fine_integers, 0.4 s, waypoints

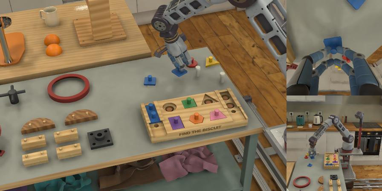R 573 -505 73, -33 -9 -94, 25 -97 1, 9, tips 19 -13 146, 18 12 146, -18 4 143, -18 -7 144. Base. Camera 1068 931 1126, -17 -76 -62, -97 26 -5
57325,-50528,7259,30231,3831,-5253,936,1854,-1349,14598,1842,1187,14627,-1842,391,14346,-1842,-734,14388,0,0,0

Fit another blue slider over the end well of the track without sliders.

53966,-41703,8650,30674,1973,-5373,0,1854,-180,14077,1842,-624,13783,-1842,-761,13748,-1842,396,13869,0,-4,0
